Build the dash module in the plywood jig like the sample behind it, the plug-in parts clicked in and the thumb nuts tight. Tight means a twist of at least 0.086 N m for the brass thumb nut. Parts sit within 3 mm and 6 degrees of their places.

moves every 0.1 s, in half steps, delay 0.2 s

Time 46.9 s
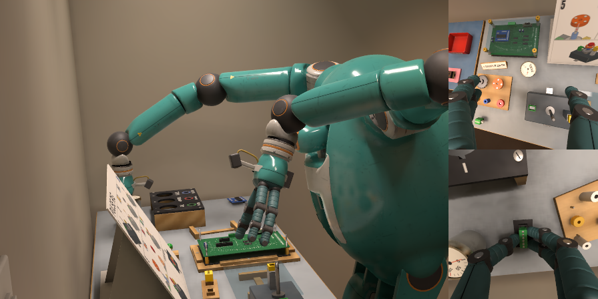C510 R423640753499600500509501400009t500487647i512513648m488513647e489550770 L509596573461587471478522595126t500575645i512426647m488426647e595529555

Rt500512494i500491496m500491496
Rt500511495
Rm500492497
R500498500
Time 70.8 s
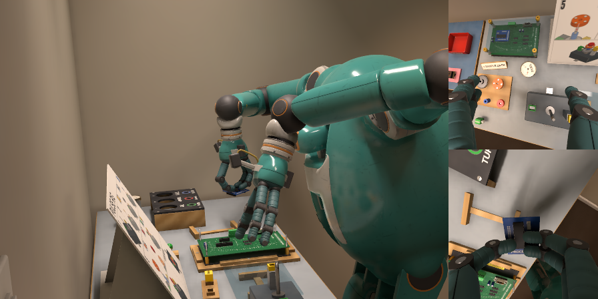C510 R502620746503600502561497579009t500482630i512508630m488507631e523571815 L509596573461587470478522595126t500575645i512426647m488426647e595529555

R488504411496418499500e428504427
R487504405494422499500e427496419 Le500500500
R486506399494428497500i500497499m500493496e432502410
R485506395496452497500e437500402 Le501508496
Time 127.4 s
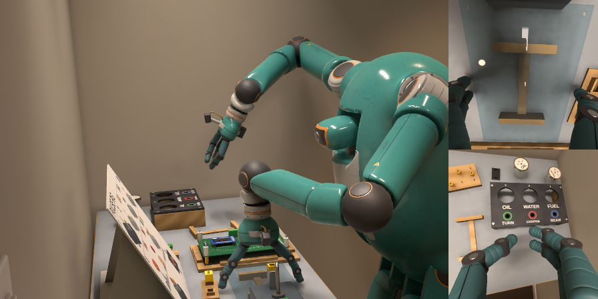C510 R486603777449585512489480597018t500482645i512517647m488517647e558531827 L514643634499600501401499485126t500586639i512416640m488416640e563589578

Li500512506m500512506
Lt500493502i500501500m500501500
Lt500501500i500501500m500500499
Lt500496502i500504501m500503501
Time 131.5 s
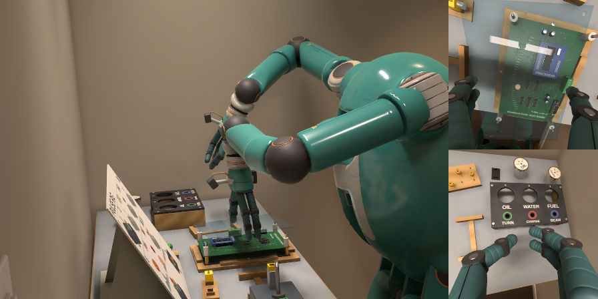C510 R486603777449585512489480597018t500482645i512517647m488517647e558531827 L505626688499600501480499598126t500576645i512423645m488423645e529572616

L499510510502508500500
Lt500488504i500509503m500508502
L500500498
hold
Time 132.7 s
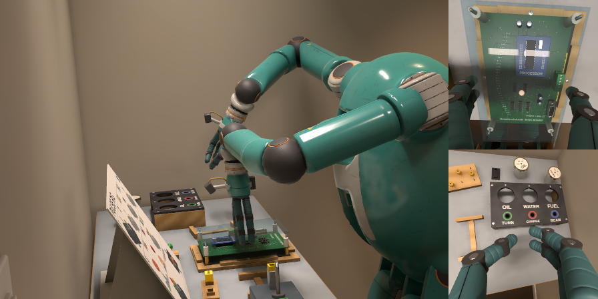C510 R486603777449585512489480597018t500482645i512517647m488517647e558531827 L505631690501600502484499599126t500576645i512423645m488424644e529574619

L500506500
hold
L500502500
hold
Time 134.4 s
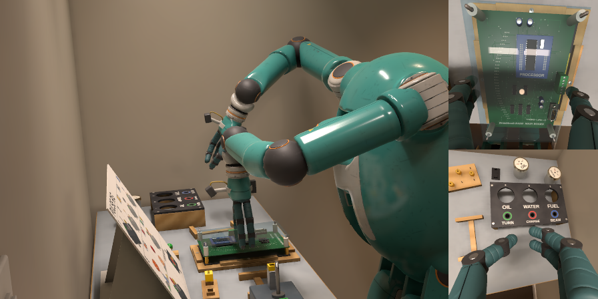C510 R486603777449585512489480597018t500482645i512517647m488517647e558531827 L505632690500600502484498599126t500576645i512423645m488424644e530575619

L500500502500498502500
L500500500
hold
hold
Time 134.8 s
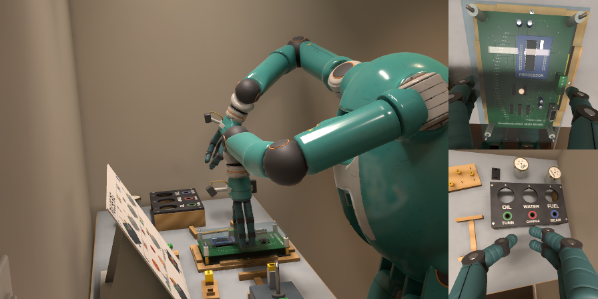C510 R486603777449585512489480597018t500482645i512517647m488517647e558531827 L505632690499600501483498599126t500576645i512423645m488424644e530575619

L500504500
L500508500t500489504m500509504
L500506500500500502500
hold
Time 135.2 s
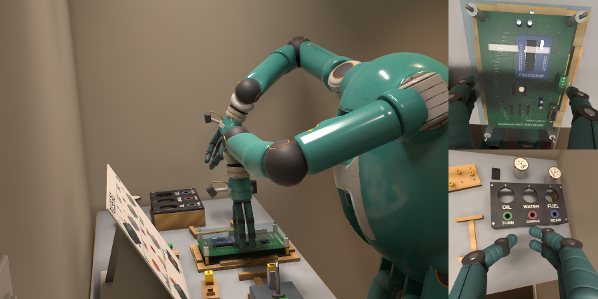C510 R486603777449585512489480597018t500482645i512517647m488517647e558531827 L505633690499600501483498599126t500576645i512423645m488424644e530575619

L500502500500500500500
hold
R498500498t500499500i500501500m500501500 Lt500492503i500507503m500507503
R490504486498504498500 Lt500497501i500502501m500502501
R478510471494508497500 Lt500501500i500499500m500499500
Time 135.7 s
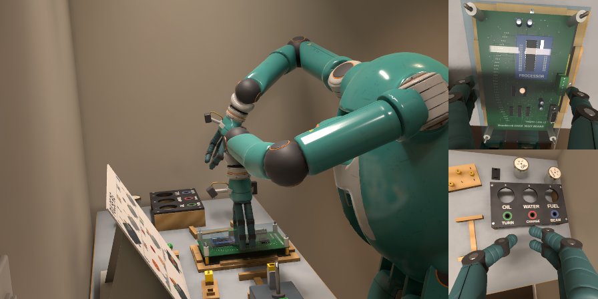C510 R486603777449585512489480597018t500482645i512517647m488517647e558532827 L505633690498600502483498599126t500576645i512423645m488423645e530575618

R457520445487516492500t500499500e427536473 L500496500t500502499i500498499m500498499
R442526423481528489500 L500484500t500503499i500497498m500497498
R432530410477536489500 L498466498t500504498i500496497m500496497
R431532405473544488500 L499448492500500502500t500507496i500495497m500495497
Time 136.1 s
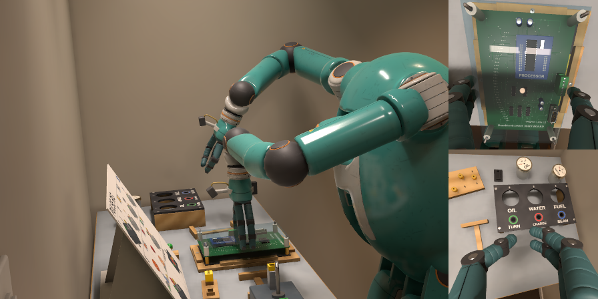C510 R479606768454588511497487599019t500481645i512518647m488518647e543539821 L505632690498600501483498599126t500578644i512421644m488421644e530574618

R428532407471548488500 L506438471497500504500t500505497i500498499m500497499
R428532407471550488500 L514436443495500505500t500503498i500499500
R429532405477554481500 L518450418493500507500e518476430
R429532405481554475500 L520468404493500507500
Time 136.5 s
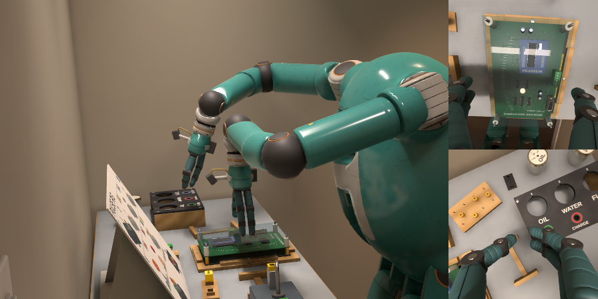C510 R464613749465594505529505595020t500481645i512518647m488518647e523552805 L505621685496600500483499599126t500584641i512417642m488417642e530568612

R435534414486548474500 L520480404493500507500
R442536425489540476500 L521482410493500507500m500500499
R452544441493534479500 L521480410491500509500
R462562454497530481500 L522480402491500509500i500500499
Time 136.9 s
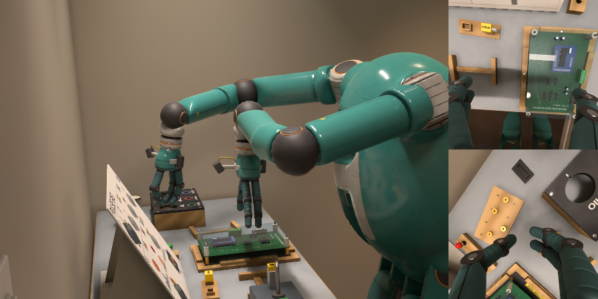C510 R450620729485599502563508577020t500481645i512518647m488518647e509560779 L509614665490599496483503599126t500585640i512417642m488417642e536564595

R474564470498524486500 L523480394490500511500t500499500
R486550486499516494500 L523480392488500510500
R494528499500508498500 L523478394488498510500i500499500
R499512504 L523478396488498510500
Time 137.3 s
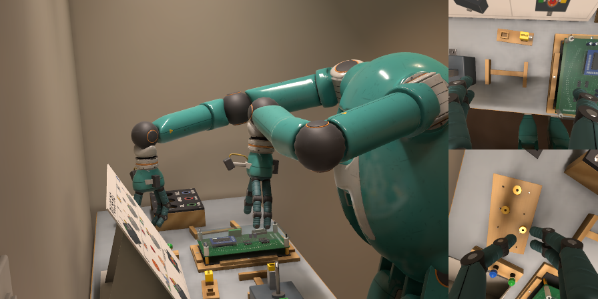C510 R443632720498600500578501562020t500481645i512518647m488518647e506566760 L514610644482598489483508598126t500584640i512418641m488417641e549558578

L521480394488500512500
L513480391490500511500
L508480390490500511500
L505480392490500511500
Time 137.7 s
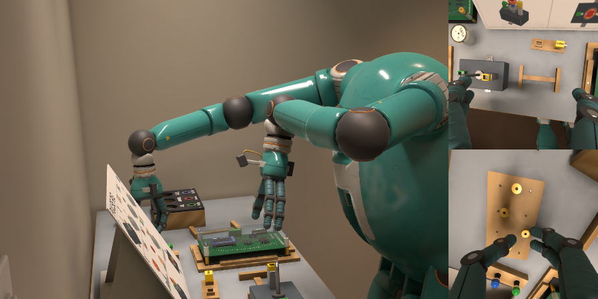C510 R443634720499600501579500561020t500481645i512518647m488518647e506566759 L518605621473594481481514597126t500584640i512417641m488417641e569550563

L509480392491500509500
L517480391493500509500
L527480395493500509500
L534480402493500507500
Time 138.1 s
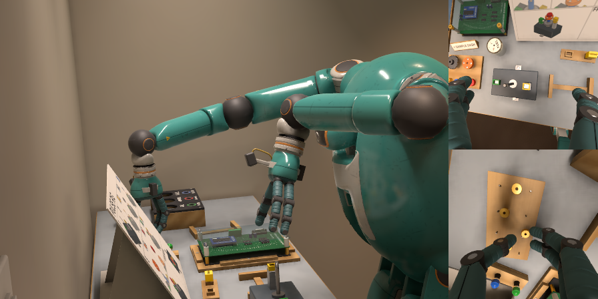C510 R443634720499600501579501561020t500481645i512518647m488518647e506566759 L520600594466590475480519596126t500584640i512417641m488417641e592539557

L535484422495498505500
L530488448497498504500
L518494472498500502500
hold
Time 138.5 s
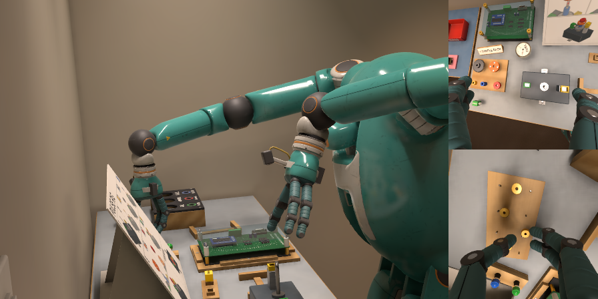C510 R443634720499600501579501561020t500481645i512518647m488518647e506566759 L527597577462588471478522595126t500584640i512417641m488417641e612525559

hold
hold
L500498500
R500502500
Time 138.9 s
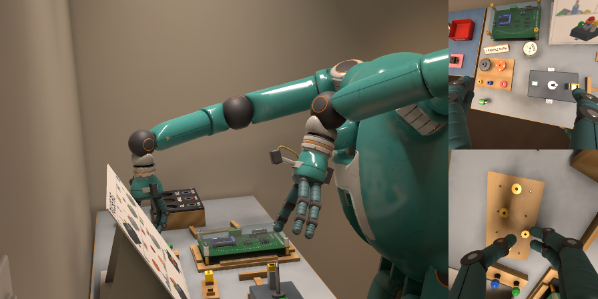C510 R443634720499600501579501561020t500481645i512518647m488518647e506566759 L527596576461588471479522595126t500584640i512417641m488417641e613524559

R502508498
R502516498
R502520498
R500520500
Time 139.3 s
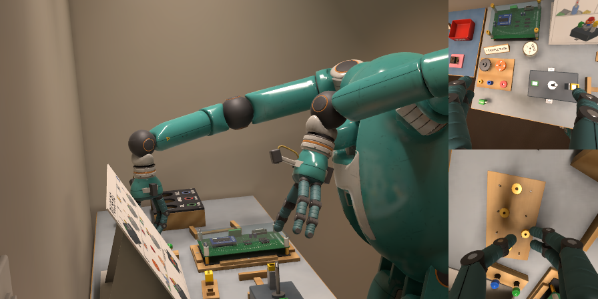C510 R443636720499600501579501561020t500481645i512518647m488518647e506567759 L527596576461588471479522595126t500584640i512417641m488417641e613524560

R500514500500500502500
R500508502
hold
hold
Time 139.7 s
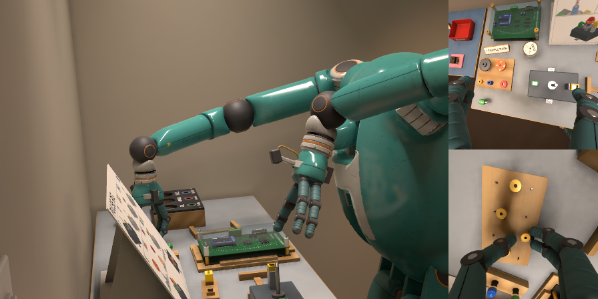C510 R443639720498600501579501561020t500481645i512518647m488518647e507569759 L527596576461588471479522595126t500584640i512417641m488417641e613524560

hold
Rt500504500i500495500m500495500
hold
Rt500504500i500495500m500495500
Rt500504500i500495500m500495500
Rt500504500i500496500m500496500
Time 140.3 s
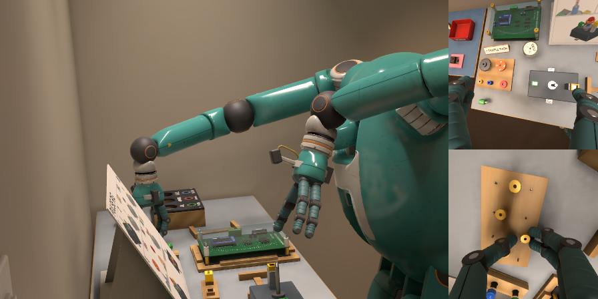C510 R443639720498600501579501561013t500484645i512514647m488514647e507569759 L527596576461588471479522595126t500584640i512417641m488417641e613524560

Rt500501500i500499500m500499500
Rt500503499i500497499m500498499
Rt500505498i500495498m500496498
R500498498
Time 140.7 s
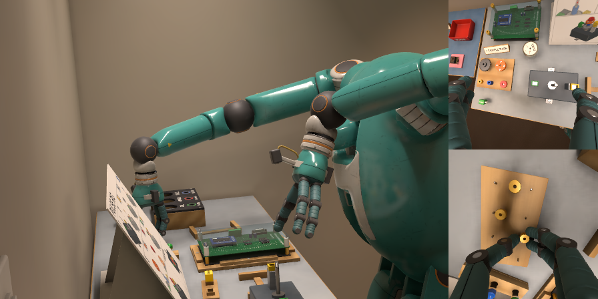C510 R443639720498600501579501561009t500486646i512512647m488512647e507569759 L527596576461588471479522595126t500584640i512417641m488417641e613524560

R500494498t500506498i500494498m500495499
R500480500500498500500
R500462500500496500500m500496499
R509448495499490506500
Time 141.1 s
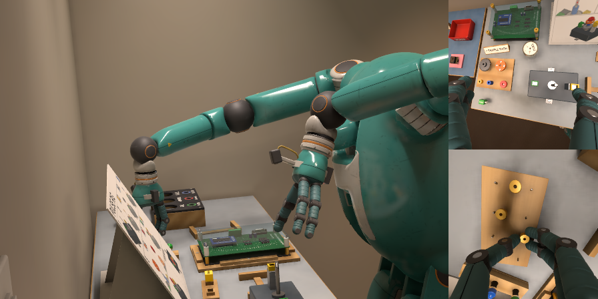C510 R443638720498600501579501561006t500487645i512511647m488510646e507568760 L527596576461588471479522595126t500584640i512417641m488417641e613524560

R526442488496484516500
R541442484495480522500
R553458479494478525500
R565476471494476531500
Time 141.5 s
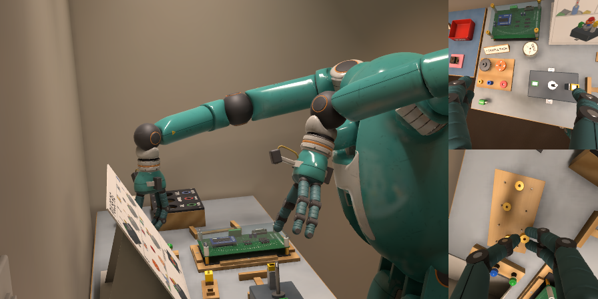C510 R446627718490600499573508568006t500487645i512511647m488510647e507563772 L527596576461588471479522595126t500584640i512417641m488417641e613524560

R577492467493470535500
R584498463493466535500
R595500459496460532500
R604500452498454530500
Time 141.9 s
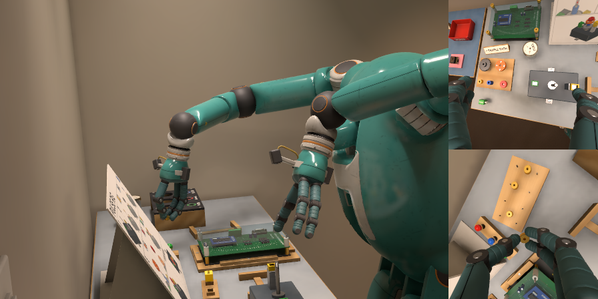C510 R460622712467594491554527580006t500487645i512510647m488510647e512562786 L527596576461588471479522595126t500584640i512417641m488417641e613524560

R610500449505450521500
R613500447511448510500
R609496447516448498500
R607496446520448489500
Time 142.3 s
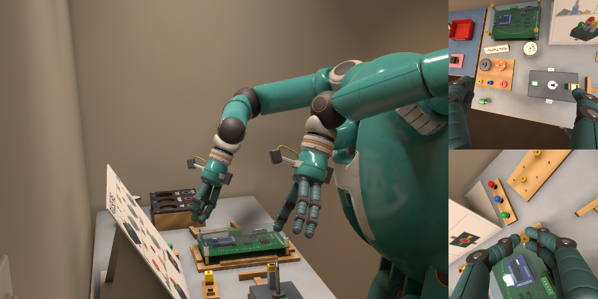C510 R485622700456587477514532594006t500487645i512510647m488510647e513564788 L528596576461588471479522595126t500584640i512417641m488417641e613524560

R598498451525452479500e471478431
R587498456528460474500
R581496457528464472500
R583498457528466472500
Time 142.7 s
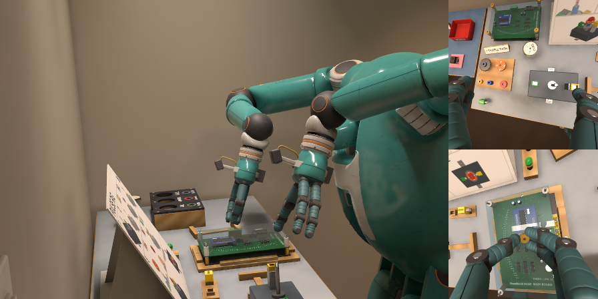C510 R504622691472594479486517597006t500487645i512510647m488510647e508561774 L527596576461587471479522595126t500584640i512417641m488417641e613524560

R585500456526468475500
R587504456521472481500
R568510465514480488500
R541514480507488493500
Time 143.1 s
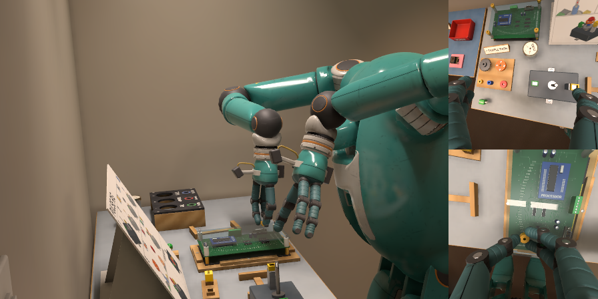C510 R525622680495600496462501592006t500487645i512510647m488510647e505560753 L527596576462588471479522595126t500584640i512417641m488417641e613524559

R517512492
hold
R500502500
hold
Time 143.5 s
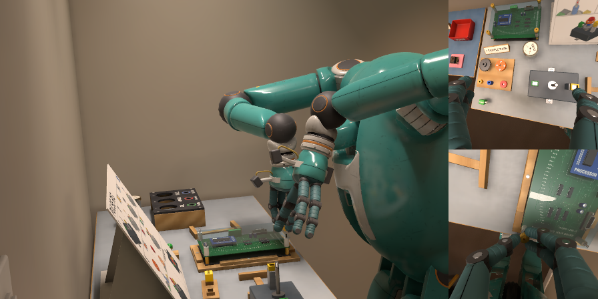C510 R531624678498600500457500590006t500487645i512510647m488510647e505562747 L527596576461588471479522595126t500584640i512417641m488417641e613524560

hold
R498502500502500502500
R496504499504500503500
R496506499504500503500
R498508500504500503500
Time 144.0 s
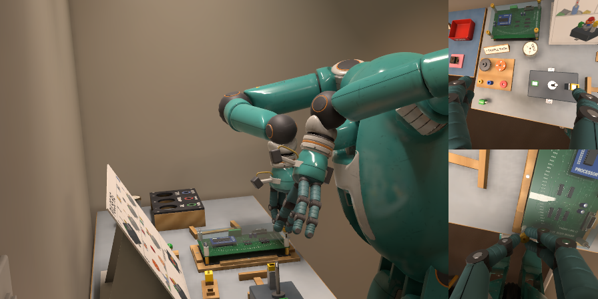C510 R530625678497600501457498590006t500487645i512510647m488510647e505562747 L527596576461588471479522595126t500584640i512417641m488417641e613524560

R500508500
R500508500
R500506500500500502500
R500504500
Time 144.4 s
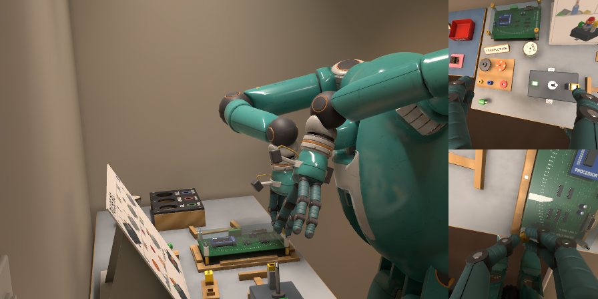C510 R530627678496600502457496590006t500487645i512510647m488510646e506563746 L527596576461587471479522595126t500584640i512417641m488417641e613524560

R500504500500502500500
R500504500500506500500
R500504500500534500500
R500504500502568500500
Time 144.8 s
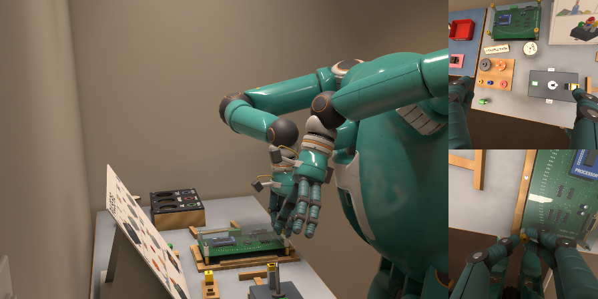C510 R530627677496600502459496591006t500487645i512510647m488510646e506563745 L527596576461588471479522595126t500584640i512417641m488417641e613524559

R498504500502590498500
R498502502502598498500
R498502502502600500500
R498502500502598500500
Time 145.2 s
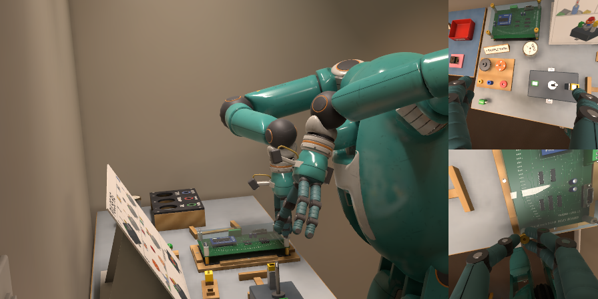C510 R530627678499600505525496597006t500487645i512510647m488510646e506566745 L527596576461588471479522595126t500584640i512417641m488417641e613524559

R498502500502598500500
R498502502502598500500
R498502502502598502500
R498502502502598502500
